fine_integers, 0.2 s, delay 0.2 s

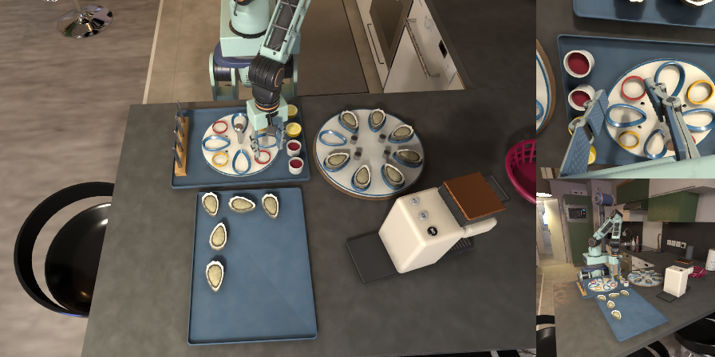R 491 35 88, 0 0 -100, 34 -94 0, 60. Base. Camera 1168 11 973, -54 2 -84, 5 100 -1
49090,3478,8799,-30943,-5377,21,5968,0,0,0

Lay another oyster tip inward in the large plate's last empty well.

57028,-6186,8433,-31057,-5059,-101,5968,11,-3,0
